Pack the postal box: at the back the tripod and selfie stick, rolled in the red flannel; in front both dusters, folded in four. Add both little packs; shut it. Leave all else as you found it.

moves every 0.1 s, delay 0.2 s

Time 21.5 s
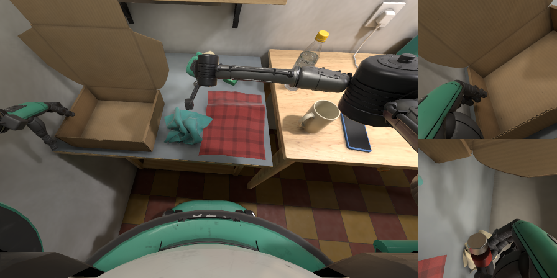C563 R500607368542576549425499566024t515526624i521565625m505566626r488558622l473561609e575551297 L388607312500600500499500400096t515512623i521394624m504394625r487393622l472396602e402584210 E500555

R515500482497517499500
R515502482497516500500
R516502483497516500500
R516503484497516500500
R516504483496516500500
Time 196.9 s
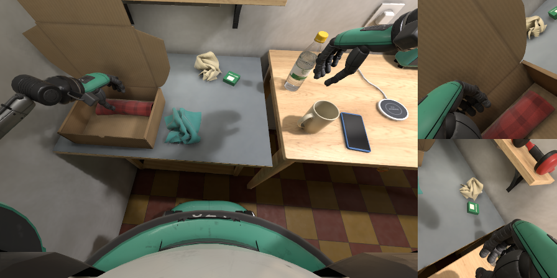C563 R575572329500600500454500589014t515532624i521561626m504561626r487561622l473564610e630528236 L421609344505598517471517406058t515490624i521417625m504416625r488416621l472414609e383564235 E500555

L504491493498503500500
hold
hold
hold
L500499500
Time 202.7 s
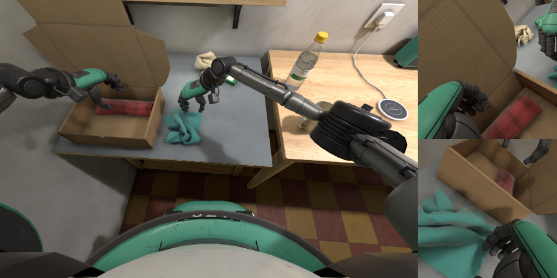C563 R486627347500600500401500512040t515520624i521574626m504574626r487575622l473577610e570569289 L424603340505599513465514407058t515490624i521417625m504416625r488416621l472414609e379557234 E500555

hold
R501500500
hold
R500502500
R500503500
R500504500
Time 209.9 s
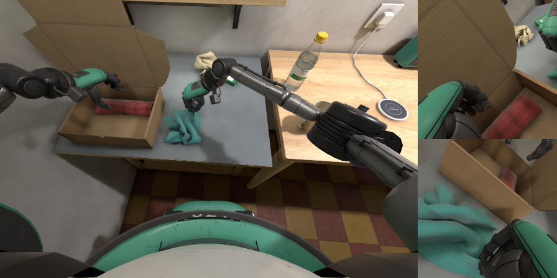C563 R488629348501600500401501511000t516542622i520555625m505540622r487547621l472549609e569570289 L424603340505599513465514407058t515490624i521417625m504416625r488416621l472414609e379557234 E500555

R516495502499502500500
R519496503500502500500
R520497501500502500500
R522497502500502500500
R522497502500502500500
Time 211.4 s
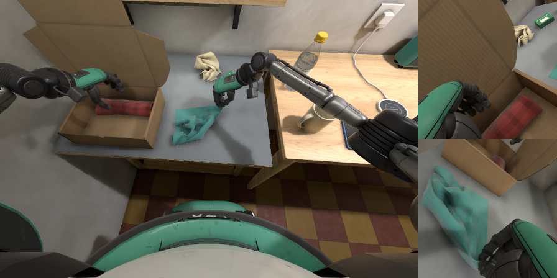C563 R516625352500600500402500521000t516542622i520555626m505540622r487547621l472549609e589568282 L424603340505599513465514407058t515490624i521417625m504416625r488416621l472414609e379557234 E500555

R516500502500502500500
R516500502500502500500
R516500503500502500500
R515500503
R509500501500501500500
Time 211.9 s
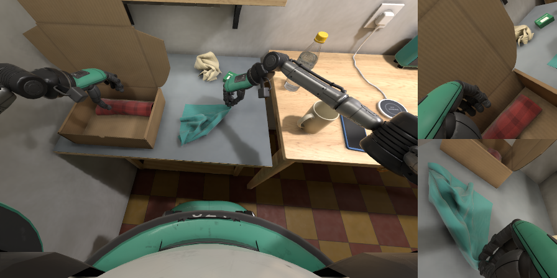C563 R525625353500600500403500525000t516542622i520555626m505540622r487547621l472549609e594567280 L424603340505599513465514407058t515490624i521417625m504416625r488416621l472414609e379557234 E500555

R503500500
hold
hold
L513500496499504500500t500497500i500503500m500503500r500503500l500503500
L527500492499508501500t500495500i500505500m500505500r500505500l500505500
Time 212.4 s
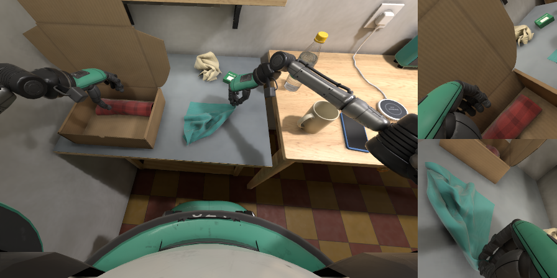C563 R529625354500600500404500526000t516542622i520555626m505540622r487547621l472549609e595567279 L424603340505599513465514407058t515490624i521417625m504416625r488416621l472414609e379557234 E500555

R500499500 L532499492499509501500i500505500r500505500l500505500
L531499493498509501500t500496500i500505500m500505500r500505500l500505500
L530500494498509501500t500496500i500505500m500505500r500505500l500504500
L529500496499509501500t500496500
L529500497499510500500t500498500i500501500m500501500
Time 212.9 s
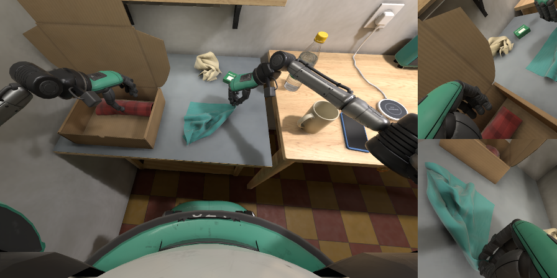C563 R529625354500600500404500526000t516542622i520555626m505540622r487547621l472549609e595567279 L437603336505599509452511413047t515485624i521423625m504422625r488422621l473421609e381560237 E500555

L528500497498510500500t500492499i500504500m500502500
L527500498498509501500t500499500i500501500m500501500
L526500499499509501500t500493499i500504500m500503500
L526501501499509501500t500502500i500498500m500499500
L525503502499508501500m500499500
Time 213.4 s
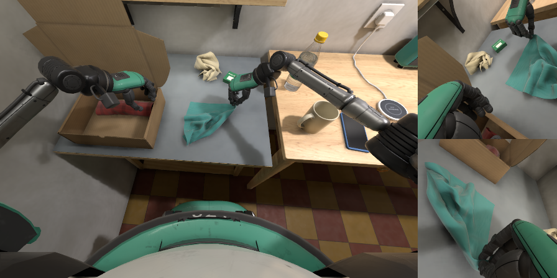C563 R529625354500600500404500526000t516542622i520555626m505540622r487547621l472549609e595567279 L452603334504600506438507422037t515479624i521428625m504426625r488425621l473423609e385567245 E500555

L524504503499508501500
L524505504499508500500
L524507507499508500500
L523509508499509501500
L522509509499509501500
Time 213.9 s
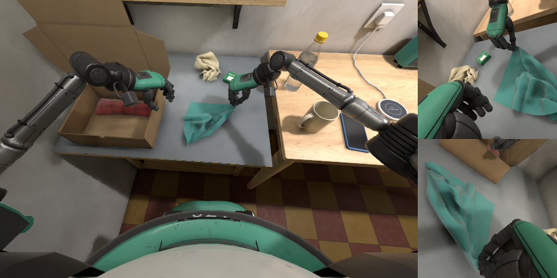C563 R529625354500600500404500526000t516542622i520555626m505540622r487547621l472549609e595567279 L466605336504600503426505433039t515480624i521426625m504426625r488425621l473423609e393573254 E500555

L521510509499508501500
L520510509500508501500
L518510510500508501500
L517511512
L516513514
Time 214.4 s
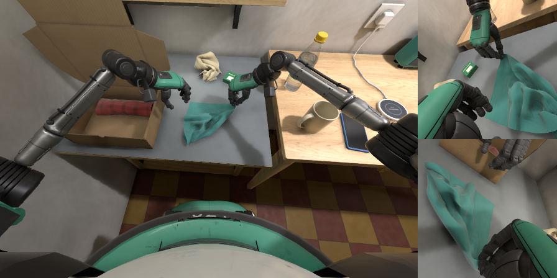C563 R529625354500600500404500526000t516542622i520555626m505540622r487547621l472549609e595567279 L477611341502600501416502445039t515480624i521426625m504426625r488425621l473423609e403577263 E500555

L515514516
L515515517
L513515520
L512516520
L507510513
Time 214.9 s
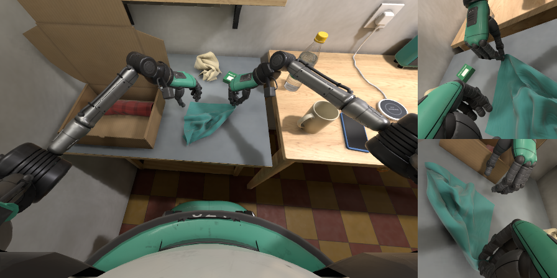C563 R529625354500600500404500526000t516542622i520555626m505540622r487547621l472549609e595567279 L485618349501600500415501447040t515480624i521426625m504426625r488425621l473423609e413579271 E500555

hold
hold
hold
L500504502501498500500t500499500i500502500m500502500r500502500l500503500
L500510504501495500500t500495500m500501500
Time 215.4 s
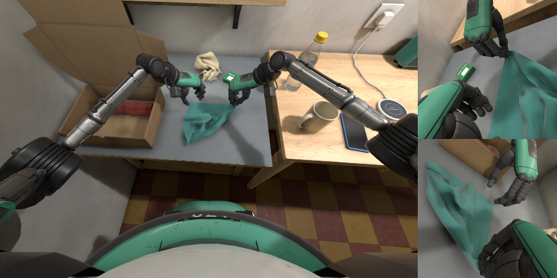C563 R529625354500600500404500526000t516542622i520555626m505540622r487547621l472549609e595567279 L488622354501600501415502447040t515480624i521426625m504426625r488425621l473423609e418580274 E500555

L501512503501494501500t500499500m500502500l500502500
L500512503502494501500t500494500i500503500
L500512504502494501500t500502500i500501500
L500511504501494501500i500499500
L500506502i500499500
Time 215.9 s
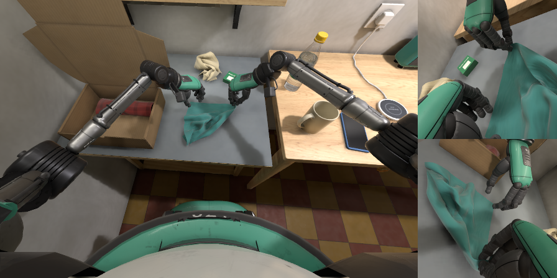C563 R529625354500600500404500526000t516542622i520555626m505540622r487547621l472549609e595567279 L488627356500600503420502440033t515476624i521429625m504428625r488427621l473425609e419581273 E500555

L500502500i500499500
L500500500501499500500
hold
L500499500500500500500
hold
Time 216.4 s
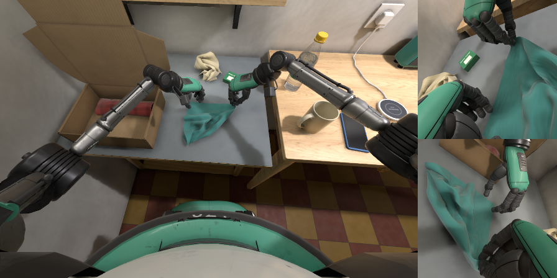C563 R529625354500600500404500526000t516542622i520555626m505540622r487547621l472549609e595567279 L488630357499600504423502436036t515479624i521428625m504428625r488427621l473425609e420582272 E500555

hold
L500500499
hold
L500501500
L500502500
L500503500
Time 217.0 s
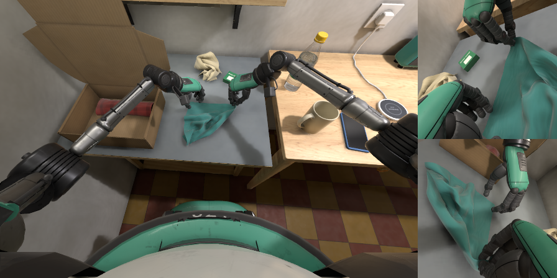C563 R529625354500600500404500526000t516542622i520555626m505540622r487547621l472549609e595567279 L488630356499600504423502436036t515479624i521428625m504428625r488427621l473425609e420583272 E500555

L500504500
L500504500
L500504499
L500503499
L500503500
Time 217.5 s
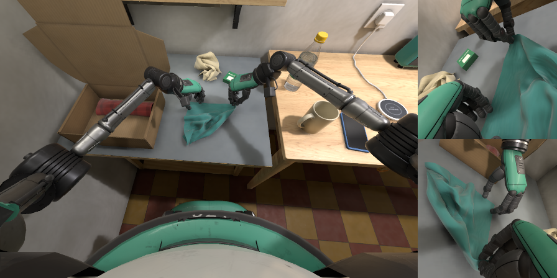C563 R529625354500600500404500526000t516542622i520555626m505540622r487547621l472549609e595567279 L488632357499600504423502436036t515479624i521428625m504428625r488427621l473425609e421583272 E500555

L500503500
L500504500
L500500500
hold
Lt500499501
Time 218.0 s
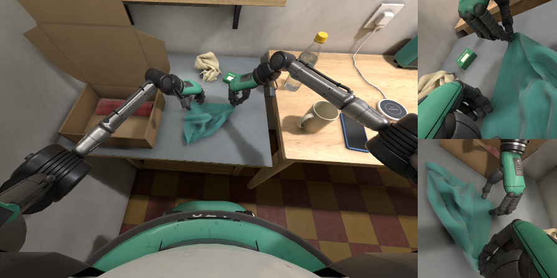C563 R529625354500600500404500526000t516542622i520555626m505540622r487547621l472549609e595567279 L488633357499600504423502436037t515479624i521428625m504428625r488427621l473425609e421583272 E500555

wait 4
L500501500
L499502500
hold
L500503500t500499499
L500503500
hold
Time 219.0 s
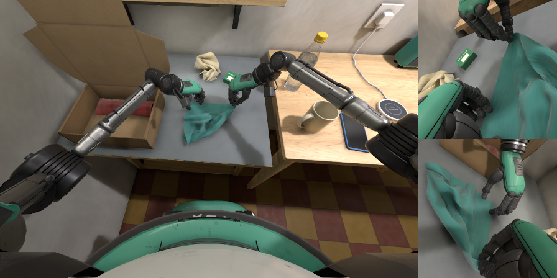C563 R529625354500600500404500526000t516542622i520555626m505540622r487547621l472549609e595567279 L488633357499600504423502436036t515479625i521428625m504428625r488427621l473425609e421583272 E500555

hold
hold
L500502500499500502500
L500503501497500503500
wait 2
L499503499499500501500t500501500
hold
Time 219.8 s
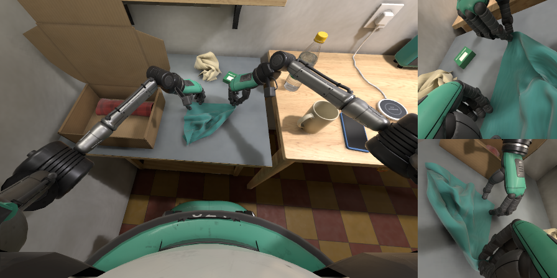C563 R529625354500600500404500526000t516542622i520555626m505540622r487547621l472549609e595567279 L488633357497600502423499436035t515478624i521428625m504428625r488427621l473425609e422583273 E500555

hold
Li500499501
L499504499500500500500
L499504499501500499500
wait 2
L499505500
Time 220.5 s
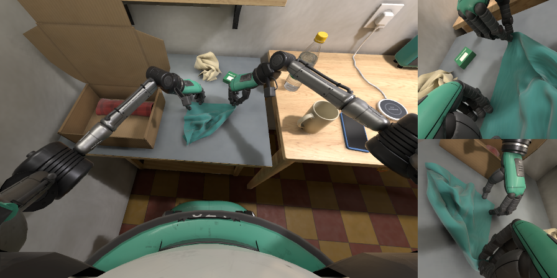C563 R529625354500600500404500526000t516542622i520555626m505540622r487547621l472549609e595567279 L488633357498600503423500436036t515479624i521428626m504428625r488427621l473425609e422583273 E500555

hold
L499505499i500498500
hold
Li500497500
hold
Lt500499500i500500501m500502500r500502500l500502500
Lt500496500i500503500m500505500r500505500l500505500
Li500504500
L499506499i500505500m500505500r500505500l500505500
Lt500497500m500505500r500505500l500505500
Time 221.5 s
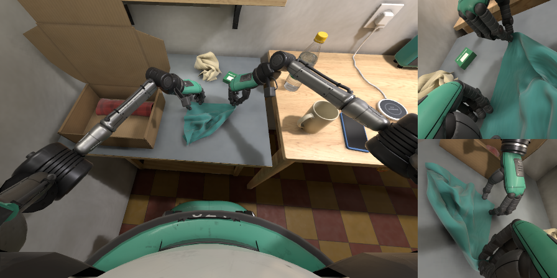C563 R529625354500600500404500526000t516542622i520555626m505540622r487547621l472549609e595567279 L488633357499600503423501436033t515477624i521429625m504431625r488430621l473428609e422583273 E500555

Lt500496500i500505500m500505500l500505500
Lt500496500i500500499m500505500r500505500l500505500
Lt500496500m500505500r500505500l500505500
Lt500496500m500505500l500505500
Lt500496500i500499500m500505500r500505500l500505500
Lt500496500i500498501m500505500r500505500l500505500
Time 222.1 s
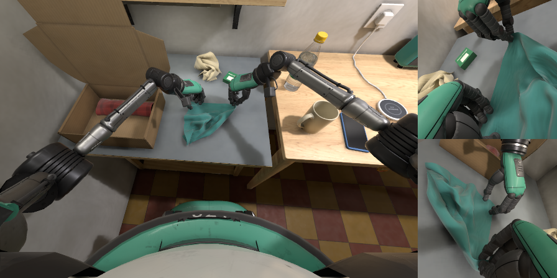C563 R529625354500600500404500526000t516542622i520555626m505540622r487547621l472549609e595567279 L488633357499600503423501436024t515473624i521430625m504439625r488438621l473436609e422583273 E500555

Lt500495500m500505500r500505500l500505500
L499505499t500494500m500501500r500505500l500505500
Lt500493500r500505500l500505500
L498506499t500494500i500498500m500500499r500505500l500505500
Lt500493499r500505500l500505500
